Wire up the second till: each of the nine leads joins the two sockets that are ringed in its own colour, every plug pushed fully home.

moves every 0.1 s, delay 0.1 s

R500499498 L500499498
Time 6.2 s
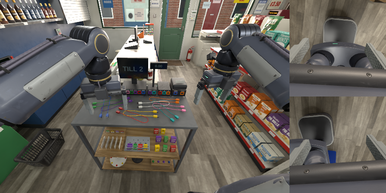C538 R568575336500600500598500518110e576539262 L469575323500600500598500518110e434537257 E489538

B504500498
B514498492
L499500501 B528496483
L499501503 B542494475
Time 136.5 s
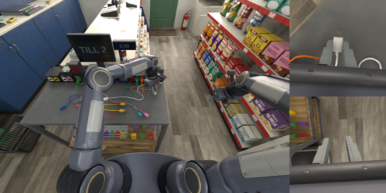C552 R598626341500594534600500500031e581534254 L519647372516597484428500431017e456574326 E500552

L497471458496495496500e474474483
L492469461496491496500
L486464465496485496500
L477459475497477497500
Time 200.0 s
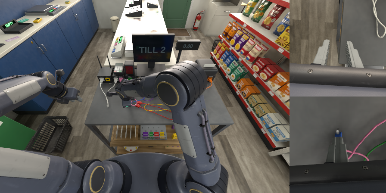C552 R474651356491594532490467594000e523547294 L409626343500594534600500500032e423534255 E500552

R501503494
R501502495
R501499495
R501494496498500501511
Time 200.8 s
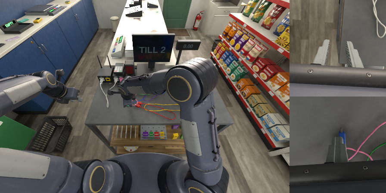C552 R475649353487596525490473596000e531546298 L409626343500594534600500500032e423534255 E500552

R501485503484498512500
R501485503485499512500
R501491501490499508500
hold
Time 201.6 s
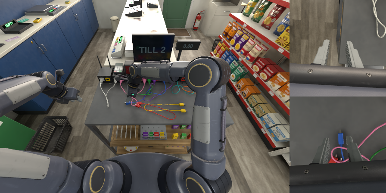C552 R475641355465594496489500599032e546551309 L409626342500594534600500500032e423534254 E500552

R501505497492501491500
R501506497491500489500
R501506497491499489500
R501506497490499489500
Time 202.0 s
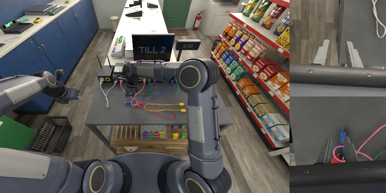C552 R475643355476596487490511599020e539555311 L409626342500594534600500500032e423534254 E500552

R501507497490499489500
R501506497490498489500
R501506497491498490500
R502507497494499494500
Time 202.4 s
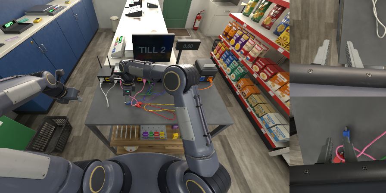C552 R475646354492596472491527596020e530563316 L409626342500594534600500500032e423534254 E500552

R502508496
R501508496
R501507497
R501504499
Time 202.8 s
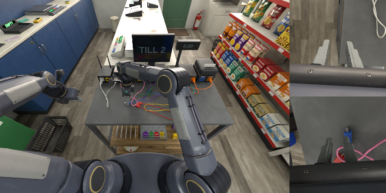C552 R475649353498594467492533594020e527567318 L409626342500594534600500500032e423534254 E500552

R501500502
R500500503
R500501504501500500500
R500501504505500501500
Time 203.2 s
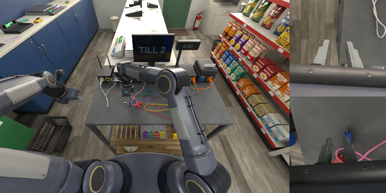C552 R475650353498594467492533594020e526568318 L409626342500594534600500500032e423534255 E500552

R501502504510500501500e500486490
R501503504514500501500
R500501503516500502500
R500501503516500502500
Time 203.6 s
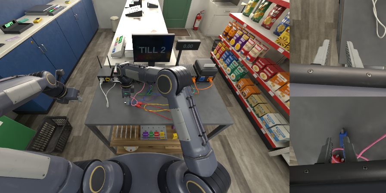C552 R475651355497598479492520598020e526563314 L409626342500594534600500500032e423534254 E500552

R501501504515500502500
R500500502510500501500
hold
hold
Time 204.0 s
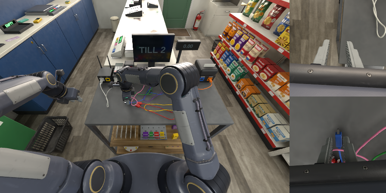C552 R475652357495600499491500600020e527556309 L409626342500594534600500500032e423534255 E500552

hold
R501489500500500501500 L506500501496494500500
R502478499500500503500 L512501502491487499500
R505464498500501505500 L519502505486479498500
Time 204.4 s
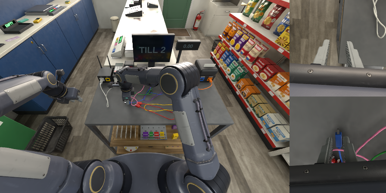C552 R475651357495600500491500600020e528556308 L409626342500594533600500501032e423534256 E500552

R510457495499503507503 L524503506482474496500
R522458490499508508500 L527504507480470494500
R536466485500512508500 L528504507480469492497
R544476482500515507500 L528504507481469489500
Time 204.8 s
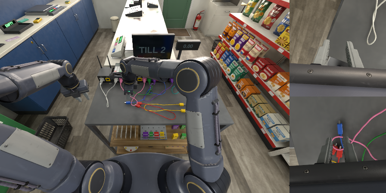C552 R479634355485599500497500600020e539547302 L419628345498600506592499538032e425536271 E500552

R547482480500516507500 L529504507483469486500
R547487480501516506500 L528504508485470485500
R549488480501517506504 L529504508486469483500
R548490480501517506500 L530504509489469481500
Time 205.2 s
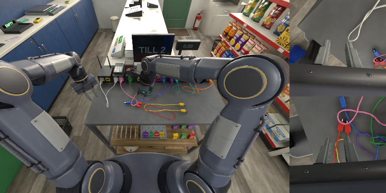C552 R496626348476597505517500598023e557537287 L429630348516598485570500572029e428541287 E500552

R545491482501516505500 L530505509491470480500
R535493485501512504500 L532507509493470480500
R525495489501509502500 L534510510495470479497
R513497494 L539517509498474481500
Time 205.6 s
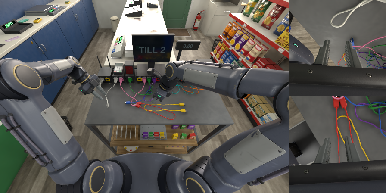C552 R517622340470594514542500591027e571534271 L443633353553584486525500597029e425545294 E500552

R505499498500501500500 L541525508500479485500
L536525505500487492500
L524520501
L514511499501500500500
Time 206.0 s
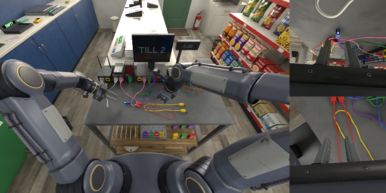C552 R520622339469594516546500589027e573533268 L459642357572570503495501600026e423548297 E500552

hold
L501500498
L500500498
R500499499
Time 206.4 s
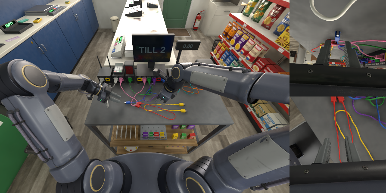C552 R520622339470594515546500589027e573533268 L463645357572570504495500600026e424549299 E500552

hold
L499499499
R499499499 L499500499
hold
hold
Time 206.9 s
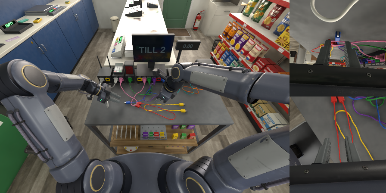C552 R520621339470594515545500589027e573533268 L462645357572570504495500600026e424549299 E500552

L500499499
hold
L503502500
L508507500
L513511500500499500500
L516513500
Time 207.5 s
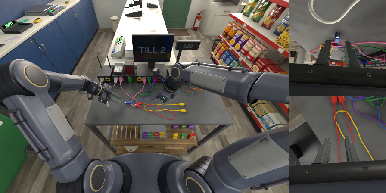C552 R520621339470594515545500589027e573533268 L464646357572570504495500600026e424550300 E500552

L517514500
L515513500
L510509500
L505504499
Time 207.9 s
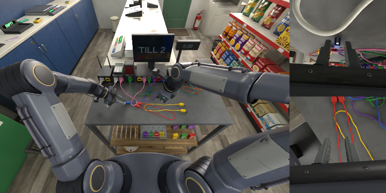C552 R520621339470594515545500589027e573533268 L470652357572570504494500600026e425552304 E500552

hold
L500499499
L500499499500500500474
hold
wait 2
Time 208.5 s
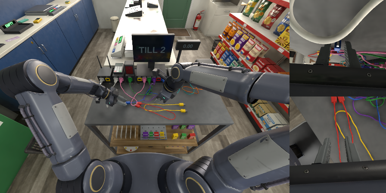C552 R520621339470594515545500589027e573533268 L471654357572570504494500600026e426553305 E500552

hold
hold
hold
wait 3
L500489495506500500500
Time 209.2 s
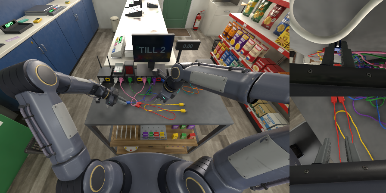C552 R520621339470594515545500589027e573533268 L471654357572570504494500600012e426553305 E500552

L500477491512501501500
L502469488522505501500
L505468488530509500500
L506471490535512499500
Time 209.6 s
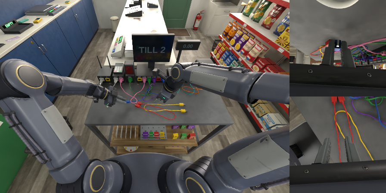C552 R520621339470594515545500589027e573533268 L472646355571569514497483598012e423546295 E500552

R499499500 L506477492536514498500
R490497501 L505483493536514496500
R478495503 L505486494535514494500
R466493505 L504489495535514492500e482515508
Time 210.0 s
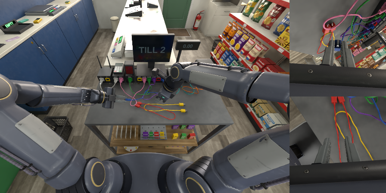C552 R519621339470594515546500589027e572533269 L474637352576557531511441580012e416544284 E500552

R459493507 L503491496535514490500
R457494507 L503493496535513489500
R456496507e471501518 L502494496534512488500
R456498507 L502496496528510489500
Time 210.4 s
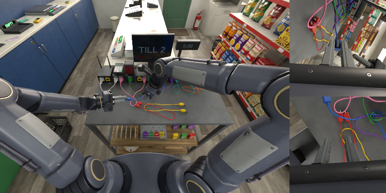C552 R502618342470594515546500589027e564534276 L476632350590523537511406532012e407552289 E500552

R457501507 L502497496521508491500
R463502505 L502498497512505495500
R472501504 L501499498504502498500
R486500502
